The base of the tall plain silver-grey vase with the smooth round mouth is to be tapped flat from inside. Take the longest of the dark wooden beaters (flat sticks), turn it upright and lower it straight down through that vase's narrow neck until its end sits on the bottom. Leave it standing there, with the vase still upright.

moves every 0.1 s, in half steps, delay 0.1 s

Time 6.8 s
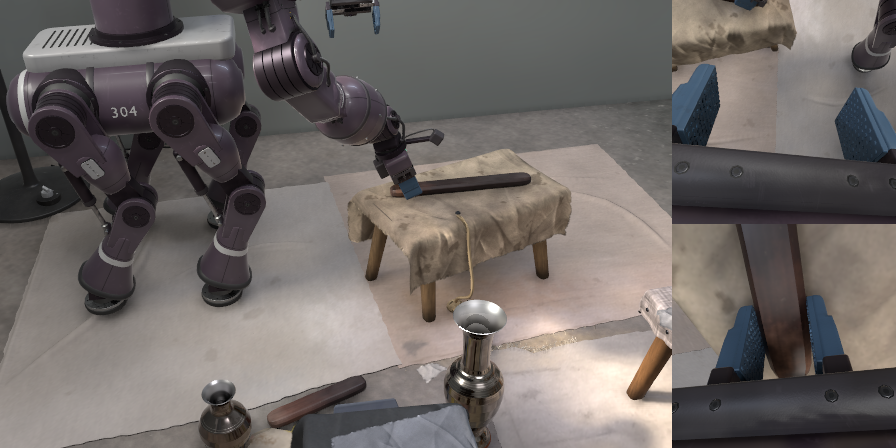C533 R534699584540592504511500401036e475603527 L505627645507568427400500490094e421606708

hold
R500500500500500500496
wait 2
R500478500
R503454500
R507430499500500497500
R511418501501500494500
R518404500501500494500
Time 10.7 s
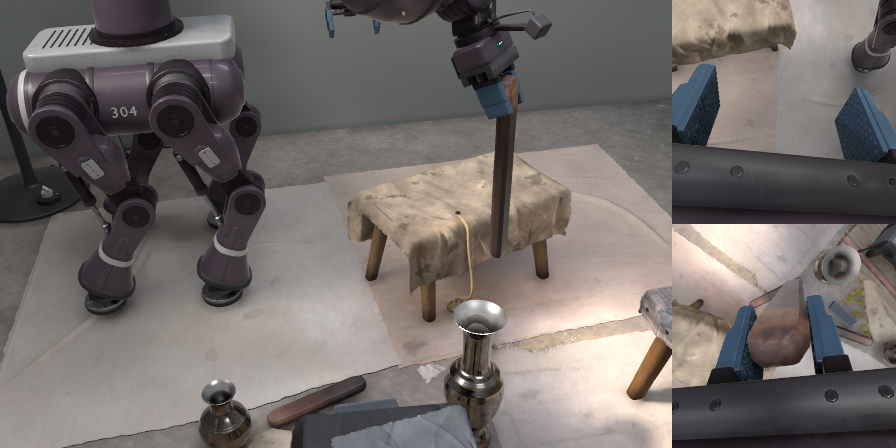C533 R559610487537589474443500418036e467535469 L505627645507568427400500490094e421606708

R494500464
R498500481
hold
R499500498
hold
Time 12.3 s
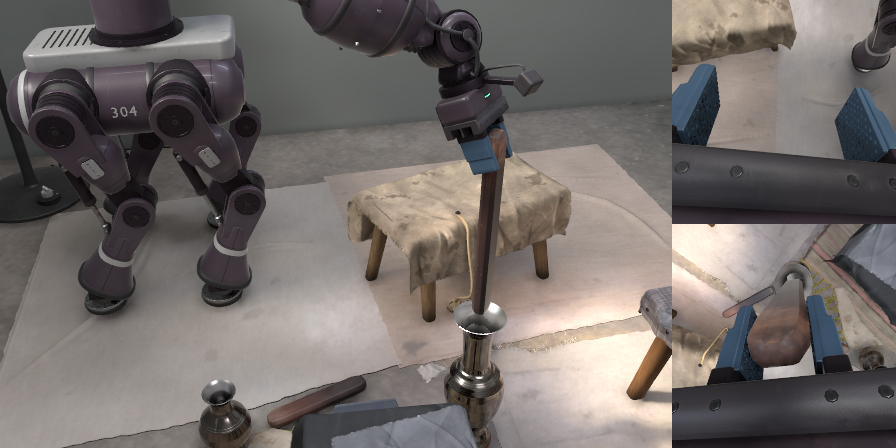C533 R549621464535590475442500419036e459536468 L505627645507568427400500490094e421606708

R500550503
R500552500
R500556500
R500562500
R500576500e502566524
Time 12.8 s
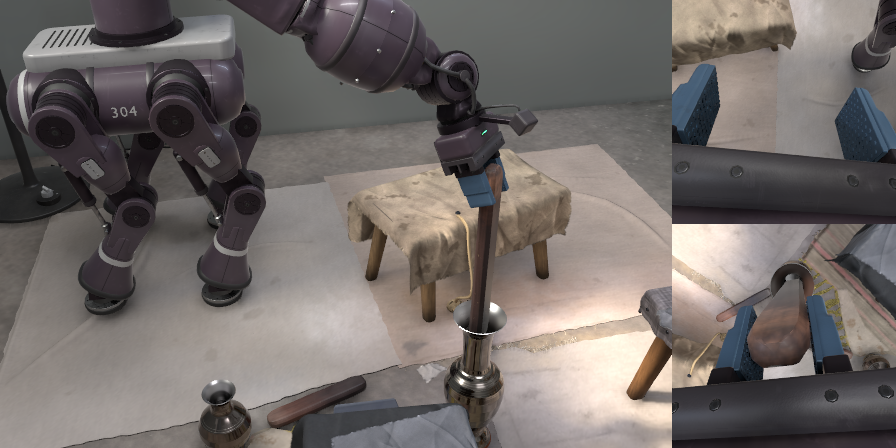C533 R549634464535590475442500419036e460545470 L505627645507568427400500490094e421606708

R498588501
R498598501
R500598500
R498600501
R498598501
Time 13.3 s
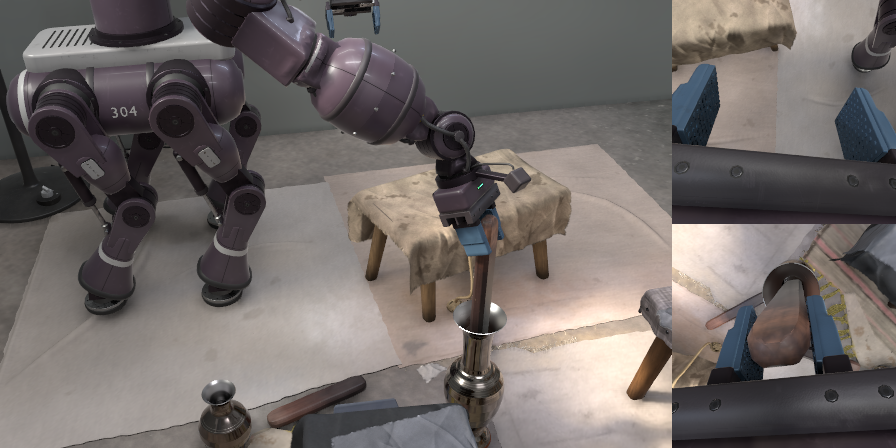C533 R550659464535590475442500419036e464566481 L505627645507568427400500490094e421606708

R500590500
R500578500e528558550
R499562498
R497548500
R499526498
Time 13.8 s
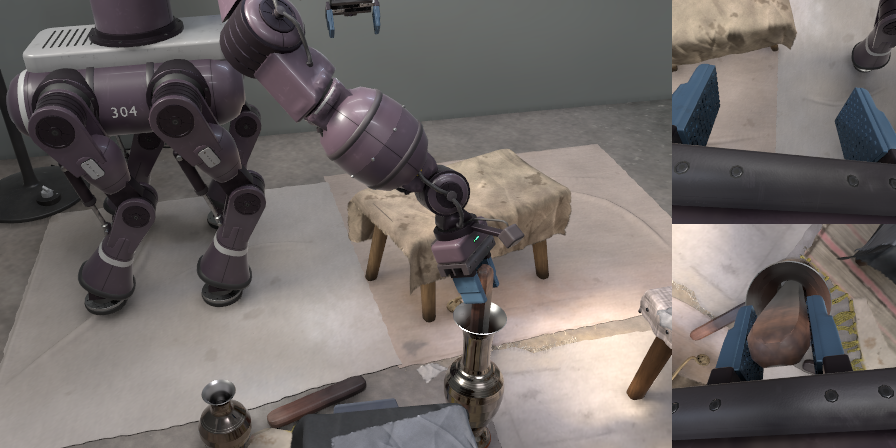C533 R549678464535590475442500419036e470578490 L505627645507568427400500490094e421606708

hold
hold
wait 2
R500500500
R500506500
R500510500
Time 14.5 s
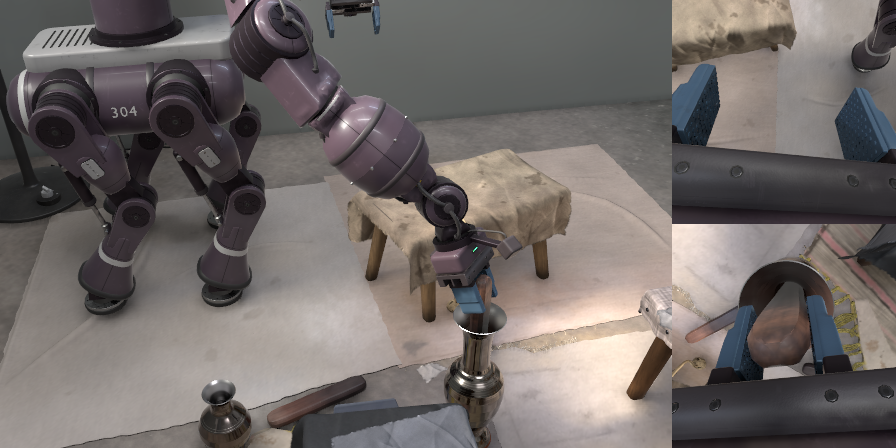C533 R549682464534590475442500419036e473580493 L505627645507568427400500490094e421606708

R500512500
R498514501
R498500501
hold
hold
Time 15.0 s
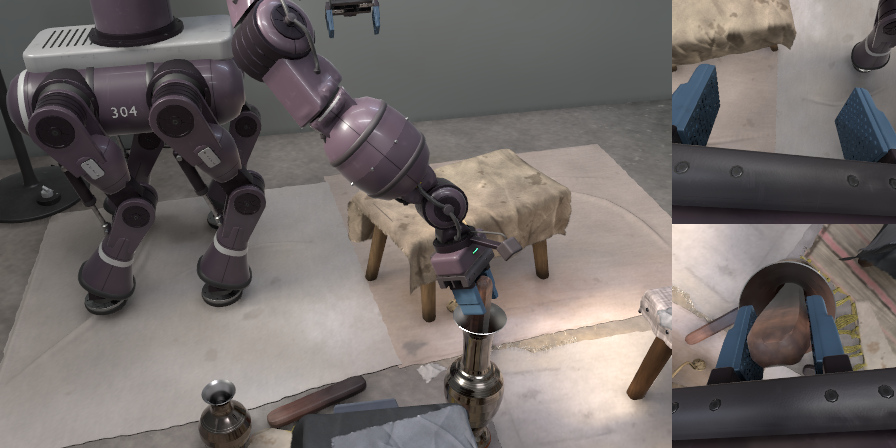C533 R549682464535590475442500419036e473581493 L505627645507568427400500490094e421606708

hold
hold
hold
R499500498502500499522
hold
hold
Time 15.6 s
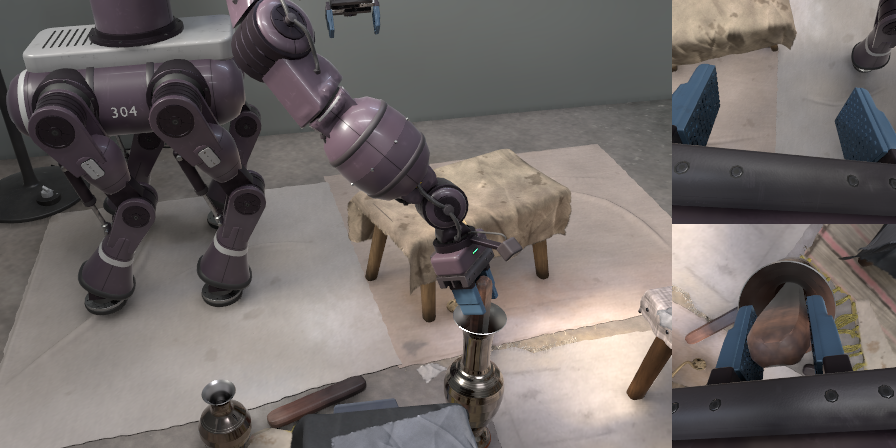C533 R549682464535590475442500419036e473581493 L505627645507568427400500490094e421606708

hold
hold
hold
R497492503500500500508
R492468506
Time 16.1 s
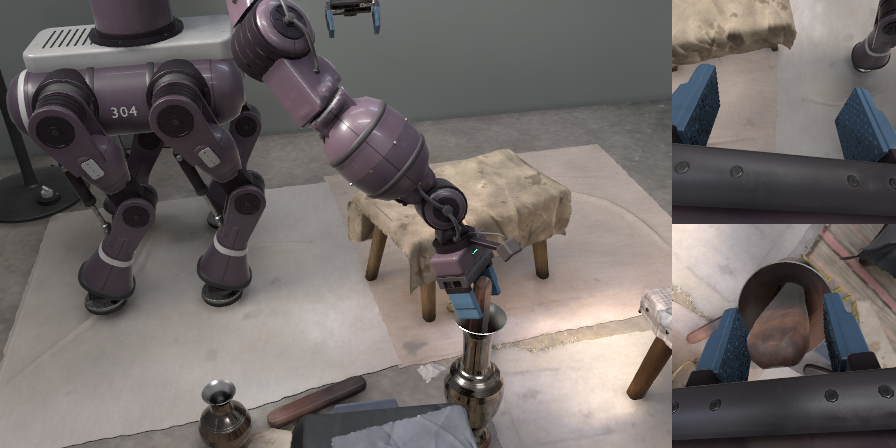C533 R549682464535590475442500419064e472580493 L505627645507568427400500490094e421606708

R486442511500500500507
R477420516
R468412524500500500506
R463412525e438438450
R465422526501500502506e447446461
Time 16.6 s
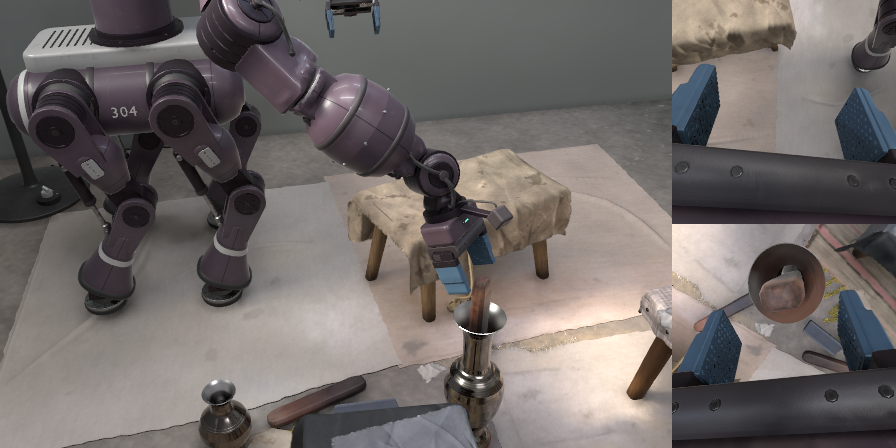C533 R544665468535590475442500419079e458567480 L505627645507568427400500490094e421606708

R471440521
R481460515
R491480508
hold
hold
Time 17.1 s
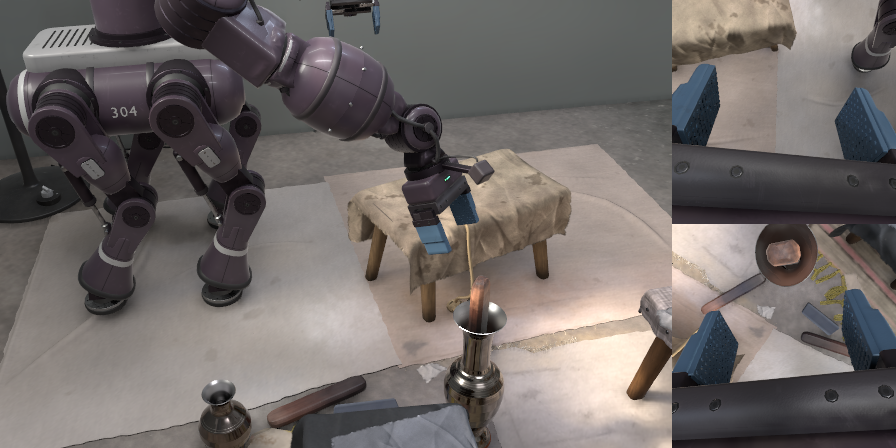C533 R539654472534591475442500419085e452561476 L505627645507568427400500490094e421606708

hold
hold
hold
hold
hold
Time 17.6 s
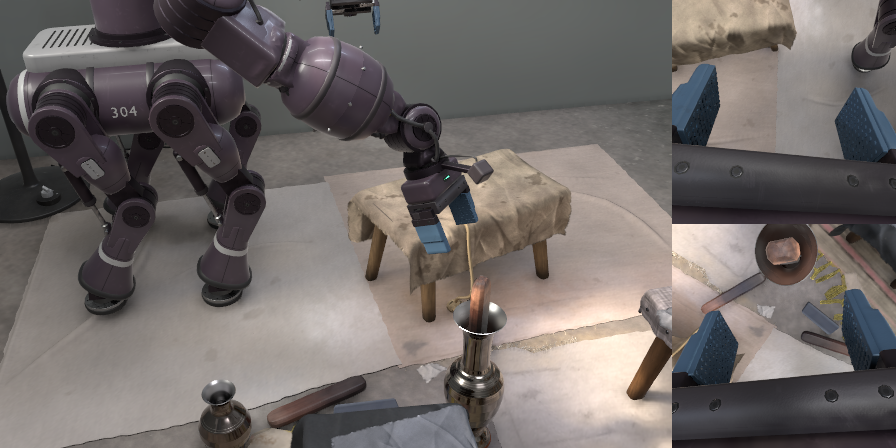C533 R539654472535591475442500419085e453561476 L505627645507568427400500490094e421606708

hold
hold
hold
hold
hold
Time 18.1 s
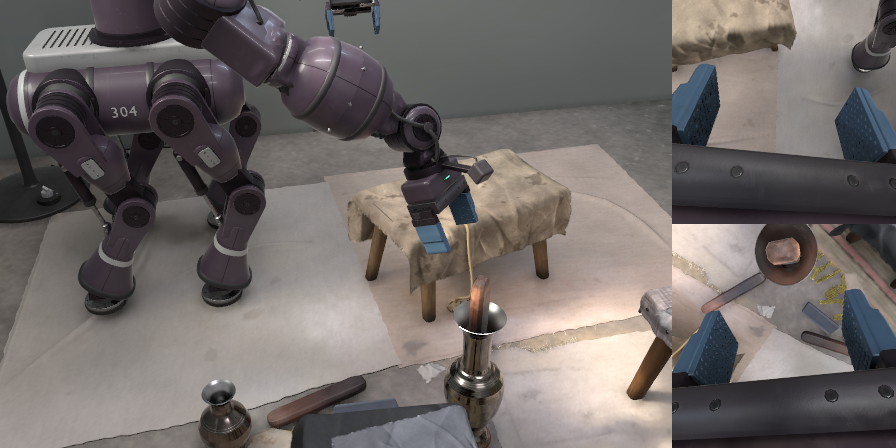C533 R539654472535591475442500419085e453561476 L505627645507568427400500490094e421606708

done
